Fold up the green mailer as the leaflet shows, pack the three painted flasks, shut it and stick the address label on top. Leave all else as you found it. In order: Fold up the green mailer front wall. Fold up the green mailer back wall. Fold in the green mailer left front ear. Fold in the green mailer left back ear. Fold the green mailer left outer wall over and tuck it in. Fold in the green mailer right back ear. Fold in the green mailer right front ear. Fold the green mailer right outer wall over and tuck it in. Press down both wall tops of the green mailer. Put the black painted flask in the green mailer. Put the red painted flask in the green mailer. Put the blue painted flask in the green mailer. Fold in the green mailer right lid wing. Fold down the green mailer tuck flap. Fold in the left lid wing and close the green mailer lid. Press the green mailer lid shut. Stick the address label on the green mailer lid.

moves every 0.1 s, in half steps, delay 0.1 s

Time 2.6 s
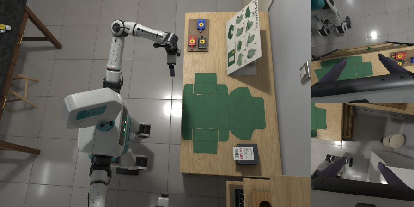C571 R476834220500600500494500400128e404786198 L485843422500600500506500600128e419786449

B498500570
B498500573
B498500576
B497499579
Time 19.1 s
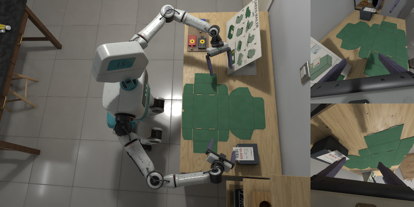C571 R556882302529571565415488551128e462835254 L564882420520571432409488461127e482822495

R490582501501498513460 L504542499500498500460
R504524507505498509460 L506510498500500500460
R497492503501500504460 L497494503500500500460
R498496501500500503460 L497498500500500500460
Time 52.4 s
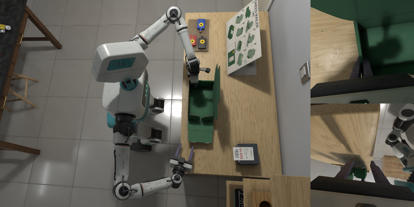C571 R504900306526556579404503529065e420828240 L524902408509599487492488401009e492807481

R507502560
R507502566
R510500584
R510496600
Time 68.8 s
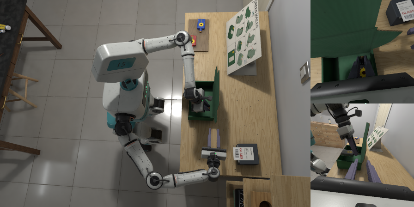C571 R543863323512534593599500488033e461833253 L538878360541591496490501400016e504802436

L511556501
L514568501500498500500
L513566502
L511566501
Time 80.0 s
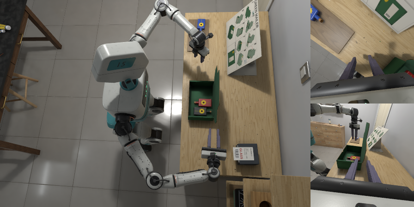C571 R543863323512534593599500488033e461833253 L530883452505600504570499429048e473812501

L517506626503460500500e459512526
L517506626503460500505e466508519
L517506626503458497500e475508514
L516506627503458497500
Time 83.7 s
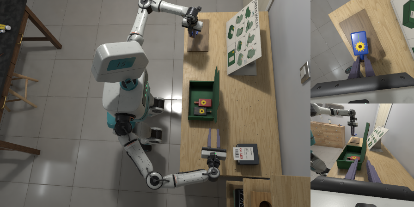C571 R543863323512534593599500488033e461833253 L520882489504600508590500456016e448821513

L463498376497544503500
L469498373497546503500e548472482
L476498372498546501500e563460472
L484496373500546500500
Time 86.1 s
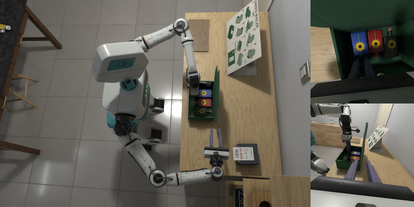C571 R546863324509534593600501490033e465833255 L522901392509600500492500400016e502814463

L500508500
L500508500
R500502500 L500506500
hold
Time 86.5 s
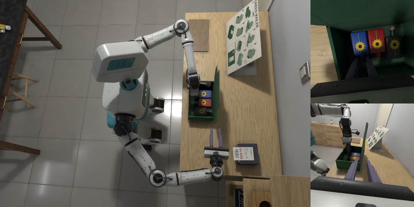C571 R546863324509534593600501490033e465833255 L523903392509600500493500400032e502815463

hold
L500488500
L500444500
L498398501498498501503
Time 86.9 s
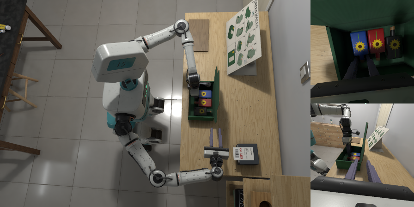C571 R546863324509534593600501490033e465833255 L523901392509600499493500400032e502812464

L497392508489488502500
L496412520478476506507
L503450534465460512500e453502592
L514478543456450517504
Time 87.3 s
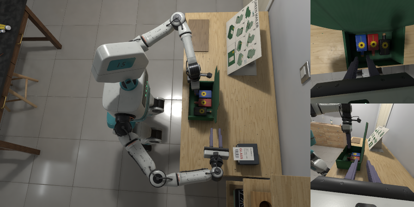C571 R545863324509534594600501490033e465833255 L522879395507599488506488401039e494807478

L527486558453446522500
L541478571453448525503
L550470584457454527500
L555464596463460527504
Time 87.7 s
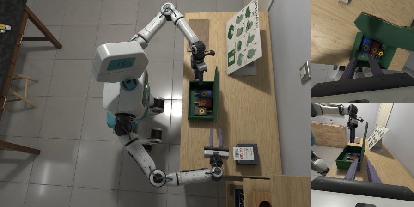C571 R545863324509534594600501490033e465833255 L529875409502590456547460421046e478817498

L560462599464464532500
L565462595464464534504
L568462587464464537500
L567464574463466543504
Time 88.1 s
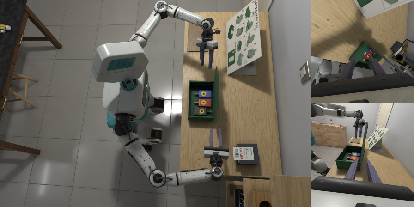C571 R545863324509534593600501490033e465833255 L541867428498576434573456448054e473821502

L564476537460468548500
L564488494460470554504
L564500446461474558500
L561510415464478556500
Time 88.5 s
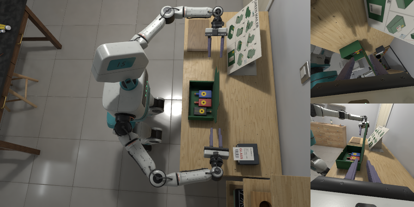C571 R545863324509534593600501490033e465833255 L555862437494550414595477480062e484826493

L540510433476486537500
L514504474
hold
hold
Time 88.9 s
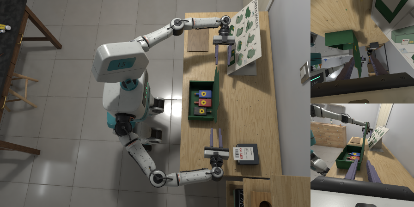C571 R546863324509534593600501490033e465833255 L564863425492531405600501492062e495833479

R505502546 L510502496
R511504594 L518500490
R511504613 L513500481
R511504607 L504500478
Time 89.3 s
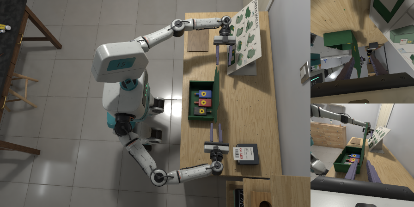C571 R547864337509534594600501491033e469834258 L566863424492531405600501492062e497833475

R511502607 L499500477
R512502604502500499491 L499500477
R508502576 L499500477
R504502541 L499500477
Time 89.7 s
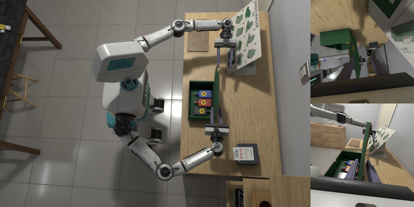C571 R549864360508534594600501491031e476835265 L566863418492531405600501492062e496833477

R502500517 L498500486
hold
hold
R500500497500500500476
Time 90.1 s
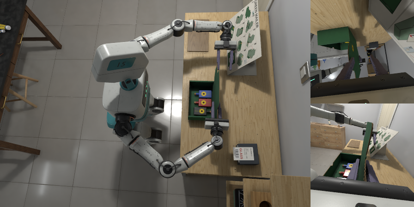C571 R549864364509534594600500491024e477835266 L566863416492531405600501492062e496833477

hold
hold
hold
L497500500
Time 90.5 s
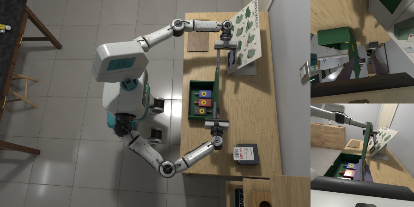C571 R549864364508534594600501491003e477835266 L566863416492531405600501492062e496833477

L472500498
L443500499e448492577
L430500493e442488577
L431500473
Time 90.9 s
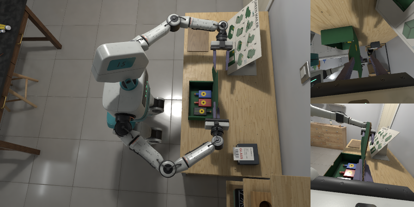C571 R548864364506534594600500494002e477835267 L558863416493531405600501493061e490832486

L441500454
L459500441
L478500432498504501495
L496500429
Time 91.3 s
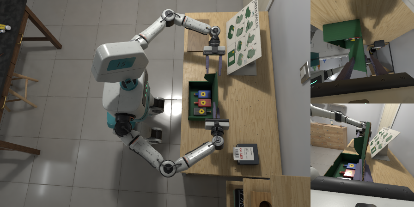C571 R549864364506534594600501493003e477835267 L548863405493531405600501493062e482831495

L510500433500500500474
L516500449
L515500466500500500483
L510500481
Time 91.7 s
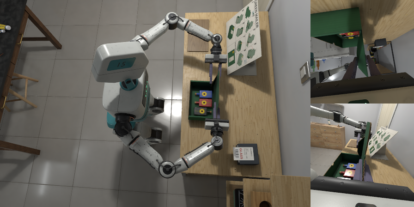C571 R549864363509534594600500490002e477835266 L550863393492531405600501492026e487832490

L505500490
hold
hold
L501500502500498500480
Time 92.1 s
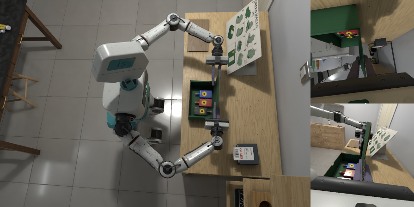C571 R549864363509534594600500490002e477835266 L551863391492531405600501492020e489832487

hold
L503500500500498500500
hold
hold
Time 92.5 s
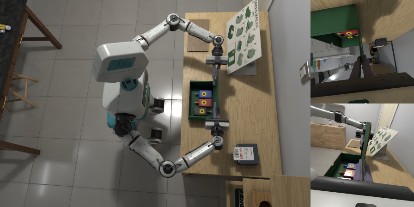C571 R549864364508534594600501492002e477835267 L550863391491531405600500491009e489832487

hold
R501502502500502500522
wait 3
R500500500
R499500490
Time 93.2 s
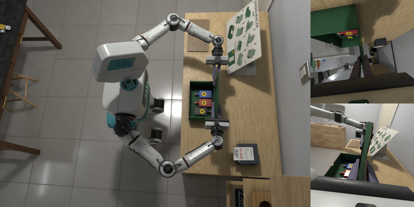C571 R549865364508534594600501491024e477835267 L551863391492531405600501492009e489832487

R496498447
R491496402
R485496380
R476496391
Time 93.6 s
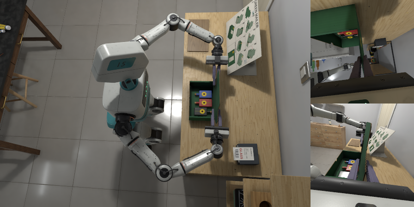C571 R548864349509534594600501490024e473835262 L551863391492531405600501492009e489832487

R450498443
R428500497e439490458
R428500534e455490470
R443500553e471492483
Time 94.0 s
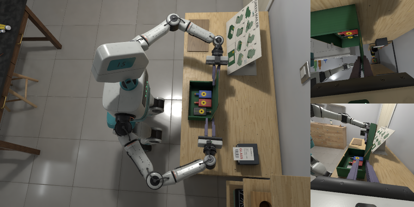C571 R537864339510534594599500490025e461834253 L550863391490531406599500489009e489832487

R464502566
R487502573
R511502573
R527502564
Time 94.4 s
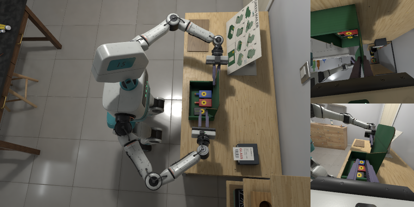C571 R531864354509534594600501490025e459833252 L551863391491531405600501491009e489832487

R545502548
R553502530
R539502514
R514502504499502498500 L499500498500500497500
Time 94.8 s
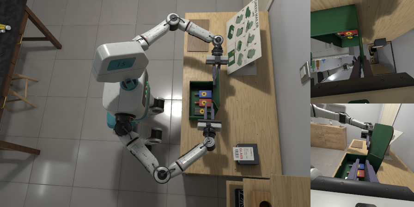C571 R540864363508534594600501491024e470834259 L551863391492531405600501492009e489832488

R493504498498502491500 L490500498499500487500
R476508497498500483500 L480500502499500474500
R461514495499500477500 L470504502497500463500
R454518493498500473492 L463508503495502454500
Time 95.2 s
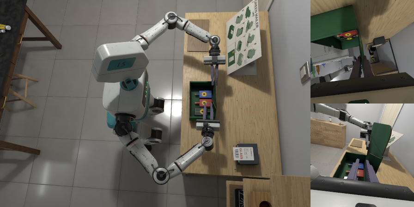C571 R535866362512534593599490491024e466835256 L547863391499531405598483493009e484833493

R457520490496500471500 L461510505496502450500
R461520486498498473476 L463514503495502451500
R468514467498498480500 L467516502496504456500
R477506443499500490500 L473516502495504461500
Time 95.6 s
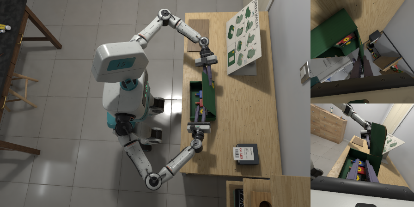C571 R527870360518533593596471492014e458837252 L540866392509528404588452494009e475836500

R478492421 L479516503497502466500
R476474415501500504500 L480516502496502469500
R467440441506508519500 L483514502496502471500
R460410479513514533500 L486512502496502477500
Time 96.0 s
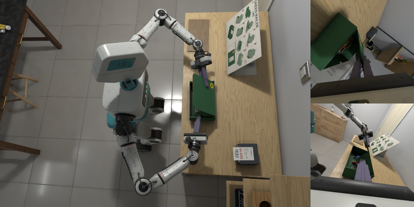C571 R522866343519532593595472490000e446835245 L535869392514524404572431494009e469839503

R461406510515516538500 L489508502497502481500
R470418529512516535500 L493508501498500486500
R491446545507508520500 L496504501498500491500
R509476556 Le500498500
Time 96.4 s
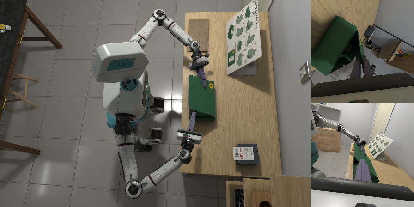C571 R515847346523529593597498477000e436829242 L533871392517521404563423494009e466842505

R511500576501500502500
R501514592
R493524592
R485530580
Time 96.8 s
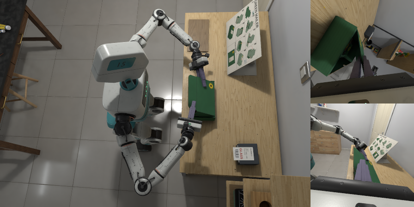C571 R516849366522529593597500477000e451829247 L533872392517521404563423494009e466841505

R472540556
R462548533
R466554516
R475556508
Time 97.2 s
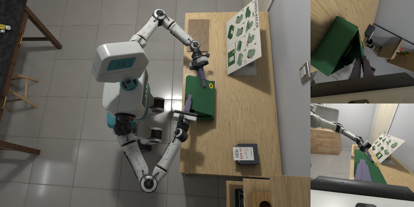C571 R510856374523528593597499476000e454830248 L533872393515521403561421492009e466841505

R489558502
R502560496
R517556493
R523552493
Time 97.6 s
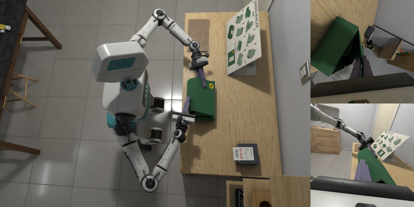C571 R509866374523528593597499477000e453836249 L533872392517522404561421493009e466841505

R530542492
R532532494
R525528492 L494500500496502493500
R515530492 L492508499494502484500
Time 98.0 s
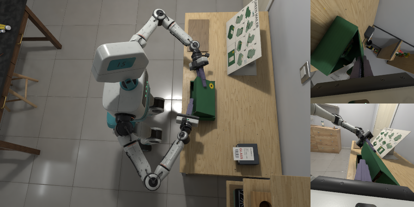C571 R515874374522528593597499477000e456843251 L533872392518521404561421494009e465841505

R503534495 L487514501494502478500
R497532497 L484514500496502477500
R497522497 L489508499495502486500
R502510496
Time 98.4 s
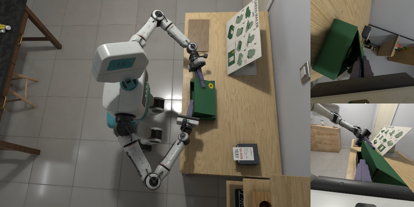C571 R515880373522528593597500477000e455846252 L532875393522516404549413496009e462845506

L496500498497504500500
hold
L494500500497504497500
R503506495498498501500 L492508499498504489500
